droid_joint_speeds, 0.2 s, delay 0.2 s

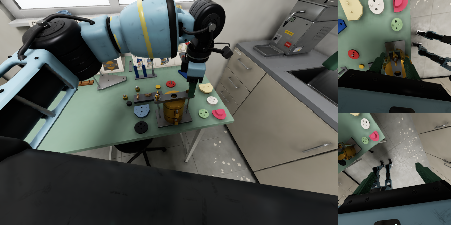R joints 11 136 35 105 137 -91 35, 395 -308 1233, 0 0 -100, 0 -100 0, 110. L joints 121 6 -87 78 -83 95 -18, 504 -28 1045, 0 -1 -100, -100 2 0, 52. Torso joints 437. Base. Head 8 54. Camera 170 10 1339, 58 8 -81, 14 -99 0

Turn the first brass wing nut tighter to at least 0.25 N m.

[0.00, 0.00, 0.00, 0.00, 0.00, 0.00, 0.00, 0.00, 0.01, -0.03, -0.02, -0.03, 0.00, 0.03, -0.01, 0.83, 0.000, 0.000, 0.000, 0.00, 0.00, 0.00]
